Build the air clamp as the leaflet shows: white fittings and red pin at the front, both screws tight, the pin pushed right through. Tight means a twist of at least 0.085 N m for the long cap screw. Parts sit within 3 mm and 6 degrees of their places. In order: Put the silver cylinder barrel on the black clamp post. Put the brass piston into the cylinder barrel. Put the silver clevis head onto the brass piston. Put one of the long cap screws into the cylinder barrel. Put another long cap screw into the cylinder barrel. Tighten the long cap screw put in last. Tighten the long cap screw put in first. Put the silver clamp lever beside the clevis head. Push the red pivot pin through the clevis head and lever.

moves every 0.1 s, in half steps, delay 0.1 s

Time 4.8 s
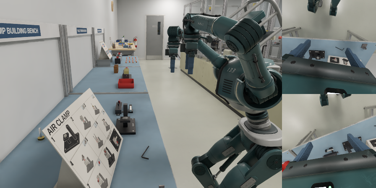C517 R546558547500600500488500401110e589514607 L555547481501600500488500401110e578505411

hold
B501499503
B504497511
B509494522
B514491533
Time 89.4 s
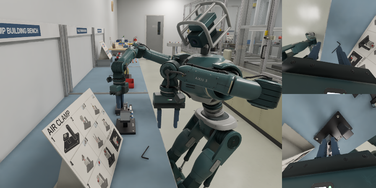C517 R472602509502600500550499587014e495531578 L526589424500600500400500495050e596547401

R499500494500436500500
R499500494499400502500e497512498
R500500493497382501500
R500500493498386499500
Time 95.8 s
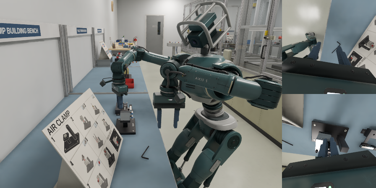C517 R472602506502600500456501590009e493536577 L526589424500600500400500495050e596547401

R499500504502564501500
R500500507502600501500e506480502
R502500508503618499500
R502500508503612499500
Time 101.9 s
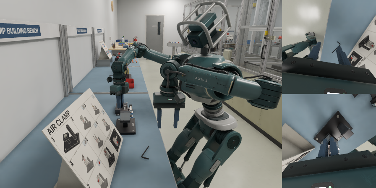C517 R472602509501600500551500586011e495530578 L526589424500600500400500495050e596547401

R499500497500472500500
R499500494500434500500
R500500493500400500500
R500500493498382499500
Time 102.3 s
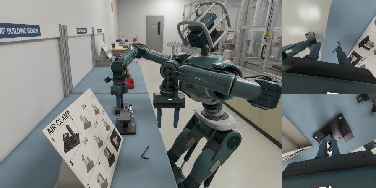C517 R472602508501600500528500596014e494532578 L526589424500600500400500495050e596547401

R500500493497386501500
R501500496499428502500
R501500498500472500500
hold
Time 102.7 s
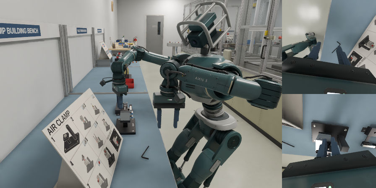C517 R472602507501600500457501590014e493536578 L526589424500600500400500495050e596547401

hold
R500500500500502500486
R500500500500504500500
R499500502500514500500
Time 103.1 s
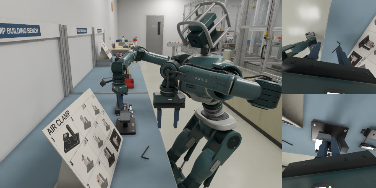C517 R472602507502600500455501589010e493536578 L526589424500600500400500495050e596547401

R498500503500528500500
R498500506502564501500
R497500508502600501500
R499500509503618499500e508474498
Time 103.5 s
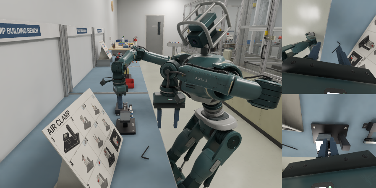C517 R472602507501600500478501598009e493535578 L526589424500600500400500495050e596547401

R502500508503612499500
R501500506503572499500
hold
hold
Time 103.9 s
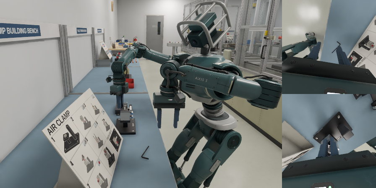C517 R472602509502600500549499587009e495530578 L526589424500600500400500495050e596547401

R500500500500500500500
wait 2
R500500500500500500510
R498500499500496500505
R498500499500488500500
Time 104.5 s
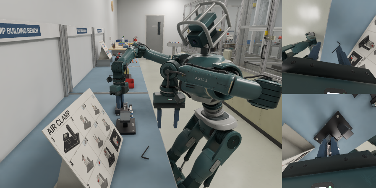C517 R472602509502600500551499586017e495530578 L526589424500600500400500495050e596547401

R499500497500472500500
R501500496499436502500
R500500493499400502500
R500500493497382501500
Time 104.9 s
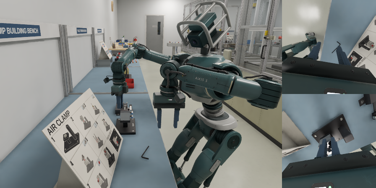C517 R472602508501600500519500598014e494532578 L526589424500600500400500495050e596547401

R500500493498386499500
R501500496500428500500
R501500498500472500500
hold
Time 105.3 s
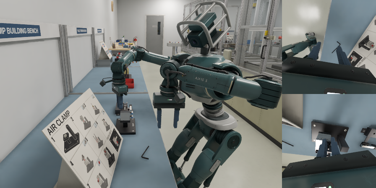C517 R472602507502600500456500590014e493536578 L526589424500600500400500495050e596547401

hold
R500500500500502500486
R500500500500504500500
R499500502500512500500
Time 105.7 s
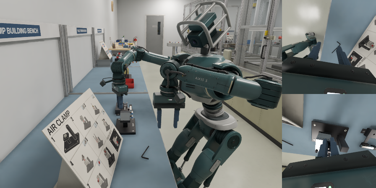C517 R472602507502600500456501590009e493536578 L526589424500600500400500495050e596547401

R499500502500528500500
R497500505502564501500
R498500506502600501500e507478500
R499500509502618501500
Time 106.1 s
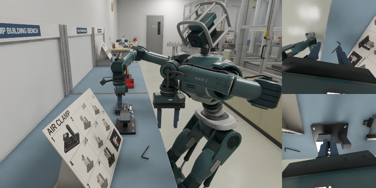C517 R472602507502600500488500599009e493535578 L526589424500600500400500495050e596547401

R502500508503614499500
R501500506503572499500
hold
R500500500500504500500
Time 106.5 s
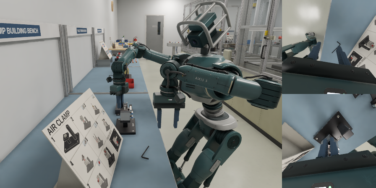C517 R472602509501600500550499586009e495531578 L526589424500600500400500495050e596547401

hold
R498500499500500500510
R498500499500500500505
R498500499500496500500
R500500500500486500500
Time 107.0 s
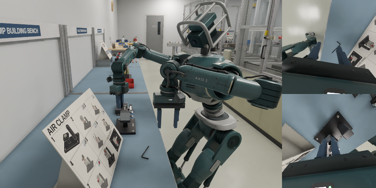C517 R472602508501600500551499586014e495531578 L526589424500600500400500495050e596547401

R501500498500472500500
R499500497500436500500
R499500494497400501500
R500500490497382501500
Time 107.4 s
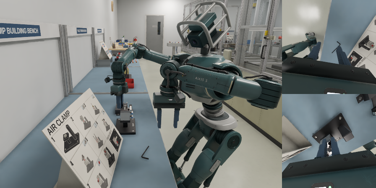C517 R472602508501600500528499596014e494532578 L526589424500600500400500495050e596547401

R501500491498388499500
R502500494500428500500
R500500500500472500500
R500500500
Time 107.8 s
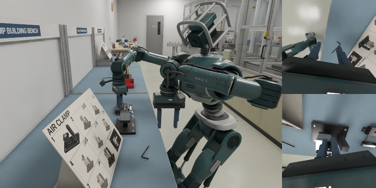C517 R472602507502600500457501590014e493536578 L526589424500600500400500495050e596547401

hold
R500500500500500500486
hold
R500500500500504500500
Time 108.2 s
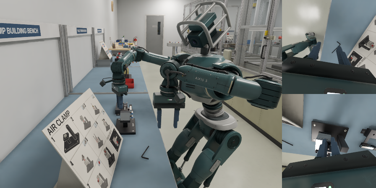C517 R472602507502600500455501589010e493536578 L526589424500600500400500495050e596547401

R499500502500514500500
R499500502500528500500
R499500504502564501500e506482502
R500500507502600501500
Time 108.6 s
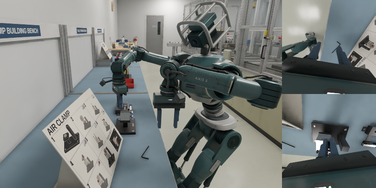C517 R472602507502600500465501593009e493536578 L526589424500600500400500495050e596547401

R502500508503618499500
R502500508503612499500
R502500504503572499500
R502500501502528501500
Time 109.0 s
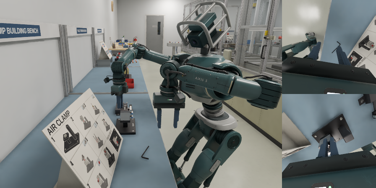C517 R472602508501600500539500592009e494532579 L526589424500600500400500495050e596547401

R500500500500506500500
hold
R500500500500500500510
R500500500500498500505
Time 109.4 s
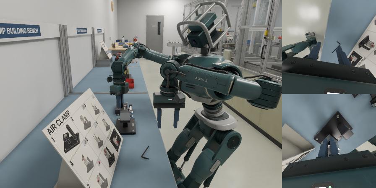C517 R472602509501600500551499586009e494531578 L526589424500600500400500495050e596547401

R500500500500496500500
R498500499500488500500
R499500497500472500500
R499500494500436500500
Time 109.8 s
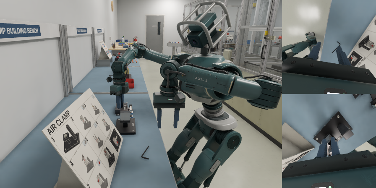C517 R472602509501600500547500588014e494531578 L526589424500600500400500495050e596547401

R500500493498400499500
R500500493498382499500
R500500493497386501500e497512498
R501500496497428501500
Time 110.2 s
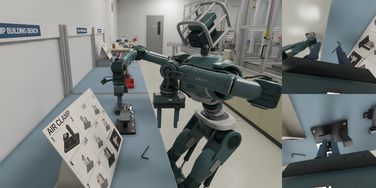C517 R472602507502600500486500599014e493535578 L526589424500600500400500495050e596547401

R501500498500472500500
hold
hold
R500500500500502500487
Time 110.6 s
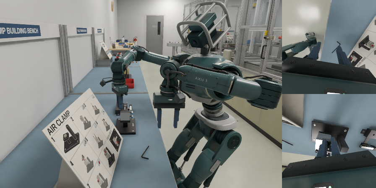C517 R472602507502600500455501589014e493535578 L526589424500600500400500495050e596547401

R500500500500504500500
R499500502500512500500
R499500502500528500500
R498500506502566501500
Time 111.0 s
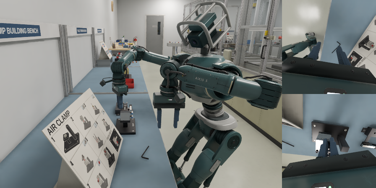C517 R472602507502600500461501592009e493535578 L526589424500600500400500495050e596547401

R500500507502600501500
R502500508503618499500
R502500508503614499500
R501500506503572499500
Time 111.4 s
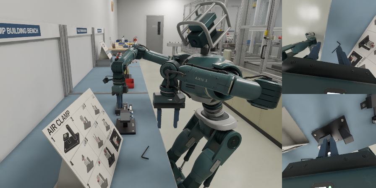C517 R472602508501600500531500595008e494533578 L526589424500600500400500495050e596547401

hold
R500500500500504500500
hold
hold
R500500500500500500510
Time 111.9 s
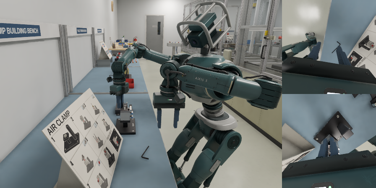C517 R472602509501600500551499586008e495531579 L526589424500600500400500495050e596547401

R498500499500496500505
R498500499500488500500
R499500497500472500500
R501500496500436500500
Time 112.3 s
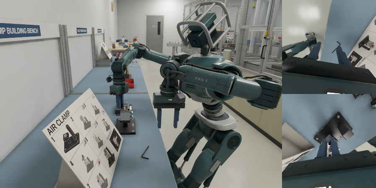C517 R472602508501600500547499588013e494531578 L526589424500600500400500495050e596547401

R500500493498400499500
R500500493497382501500
R500500493497386501500e497512498
R501500496500428500500
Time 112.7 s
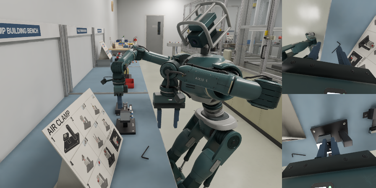C517 R472602507502600500486500599013e493535578 L526589424500600500400500495050e596547401

R501500498500474500500
R500500500500496500500
hold
hold
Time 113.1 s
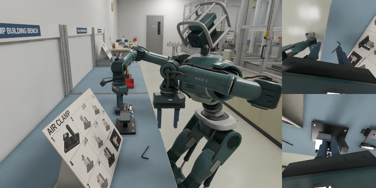C517 R472602507502600500455501589013e493535578 L526589424500600500400500495050e596547401

R500500500500500500487
R500500500500504500500
R499500502500512500500
R499500502500528500500
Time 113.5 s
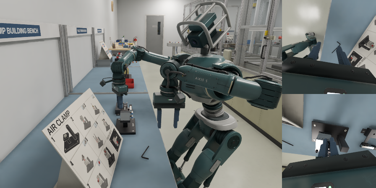C517 R472602507502600500457501590009e493535578 L526589424500600500400500495050e596547401

R499500504502564501500
R500500507502600501500
R502500508503618499500
R502500508503614499500
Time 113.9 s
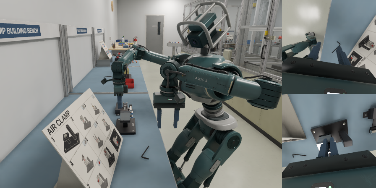C517 R472602508501600500509500600008e494534578 L526589424500600500400500495050e596547401

R502500504503572499500
R502500501500528500500
hold
hold
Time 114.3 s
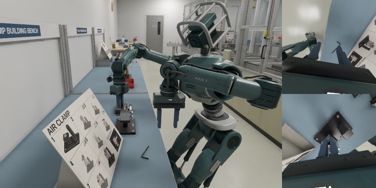C517 R472602509501600500551500586008e495531578 L526589424500600500400500495050e596547401

R500500500500498500510
R499500497500496500505
R498500499500488500500
R498500499500472500500
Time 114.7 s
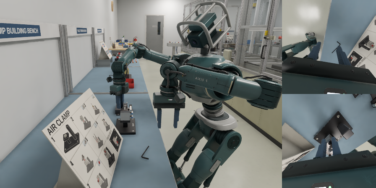C517 R472602508501600500549500587014e494531578 L526589424500600500400500495050e596547401

R499500497500436500500
R500500493498400499500
R498500492498382499500e495516497
R500500493497386501500
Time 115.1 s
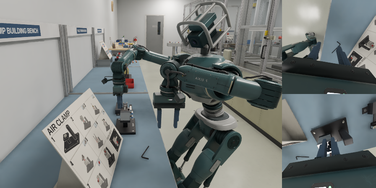C517 R472602507502600500497500600013e494534578 L526589424500600500400500495050e596547401

R502500494499428502500
R501502498500472500500
hold
hold
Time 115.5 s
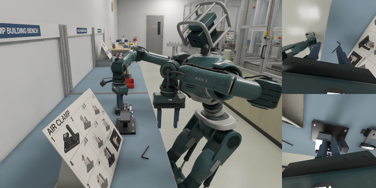C517 R472602507502600500455501589013e493536578 L526589424500600500400500495050e596547401

R500498500500502500487
R500498500500504500500
R499500502500512500500
R501500503500528500500
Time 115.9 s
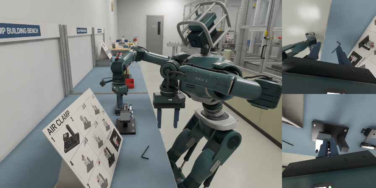C517 R472602507502600500457501590009e493536578 L526589424500600500400500495050e596547401

R498500506502566501500
R500500507502600501500
R502500508503618499500
R502500508503612499500
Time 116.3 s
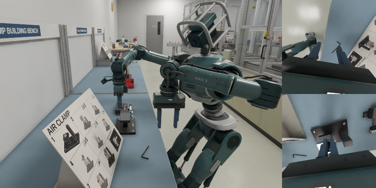C517 R472602508501600500510500600008e493534578 L526589424500600500400500495050e596547401

R502500504503572499500
R502500501500528500500
hold
hold
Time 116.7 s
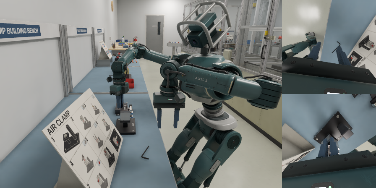C517 R472602509501600500551499586008e494532579 L526589424500600500400500495050e596547401

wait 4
R499500497
hold
hold
R501500498500500500510
R499500497500496500505e503494495
R499500497500488500500
